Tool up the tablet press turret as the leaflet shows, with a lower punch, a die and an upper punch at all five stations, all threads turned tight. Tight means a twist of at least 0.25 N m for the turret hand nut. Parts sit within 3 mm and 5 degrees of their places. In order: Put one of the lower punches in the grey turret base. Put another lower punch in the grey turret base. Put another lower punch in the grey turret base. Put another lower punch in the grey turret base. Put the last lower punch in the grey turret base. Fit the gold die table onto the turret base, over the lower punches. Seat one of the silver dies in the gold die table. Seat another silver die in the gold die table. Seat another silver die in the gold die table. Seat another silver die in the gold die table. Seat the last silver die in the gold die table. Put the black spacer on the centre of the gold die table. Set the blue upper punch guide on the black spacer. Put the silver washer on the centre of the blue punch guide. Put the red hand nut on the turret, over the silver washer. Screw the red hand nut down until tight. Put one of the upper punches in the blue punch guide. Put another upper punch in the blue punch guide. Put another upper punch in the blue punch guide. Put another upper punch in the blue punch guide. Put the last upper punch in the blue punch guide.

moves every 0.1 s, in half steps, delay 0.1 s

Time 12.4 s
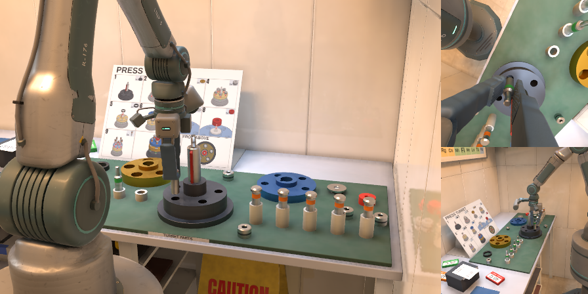C519 R472613515499600501506499600018e450481450

hold
hold
R499498498
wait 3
R499498498
R499502498501500497500
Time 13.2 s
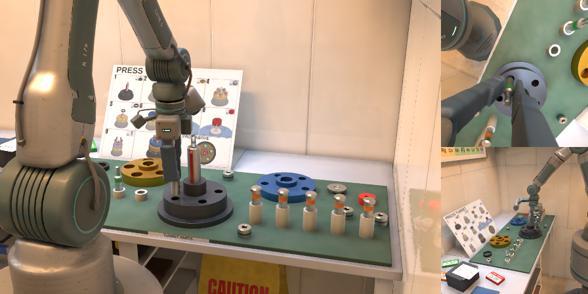C519 R472613515499600501506499600018e450481450

R497506499
R496510501501500497500
R497510499
R499508498
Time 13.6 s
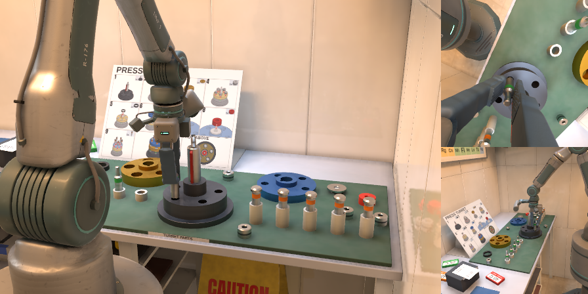C519 R472615515501600501506498600018e450482451

R501508497
R499508498
R499510498
R499510498
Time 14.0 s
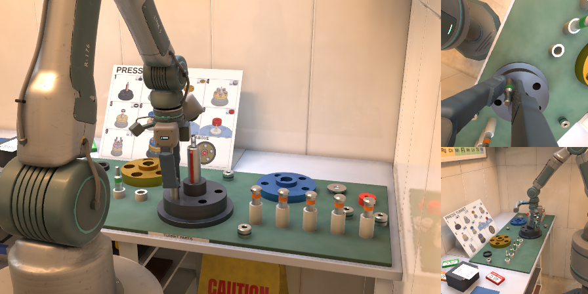C519 R472617515501600502506498600018e450482453

R501510497
R502508499
R500508500
R499510498
